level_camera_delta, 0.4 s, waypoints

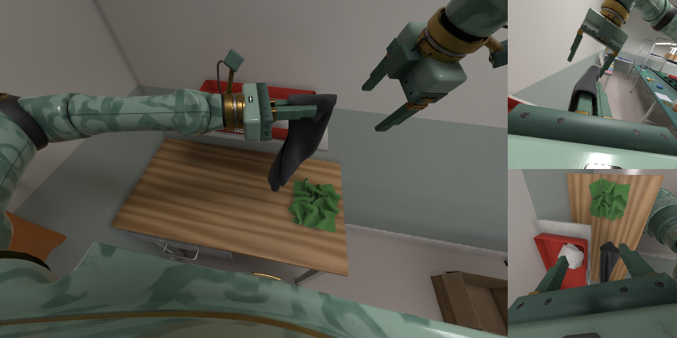R 240 234 323, -11 96 26, 7 27 -96, 87. L 101 226 299, 100 0 6, 6 -1 -100, 4. Base. Head 11 54. Camera 1555, 0 81 58, 100 0 0

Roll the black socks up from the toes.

R501502493499505489503 L500500500500500500502 B500500500
